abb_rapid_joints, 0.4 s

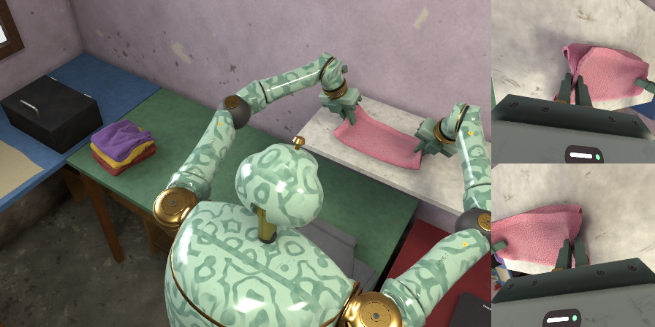R joints 105 24 -83 56 -108 95 1, 658 -131 400, 25 35 -90, 10 -94 -34, 8. L joints 110 15 -93 51 -98 89 7, 660 94 403, 26 -37 -89, -9 -93 35, 9. Torso joints 381. Base. Camera -379 -237 1296, 57 40 -72, 57 -82 0
T_ROB_R: MoveAbsJ [104.7,24.4,-82.8,55.9,-107.7,95.2,0.6], vmax, fine, tool0;
T_ROB_R: g_MoveTo 7.6;
T_ROB_L: MoveAbsJ [109.9,15.5,-93.1,51.1,-97.5,88.6,6.9], vmax, fine, tool0;
T_ROB_L: g_MoveTo 9.5;
Set_torso [381.5];
Set_base [0.0,0.0,0.0];

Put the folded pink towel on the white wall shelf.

T_ROB_R: MoveAbsJ [104.0,22.8,-83.0,51.9,-106.8,95.8,-2.4], vmax, fine, tool0;
T_ROB_R: g_MoveTo 6.0;
T_ROB_L: MoveAbsJ [108.9,14.2,-93.2,47.5,-96.8,89.3,4.5], vmax, fine, tool0;
T_ROB_L: g_MoveTo 5.8;
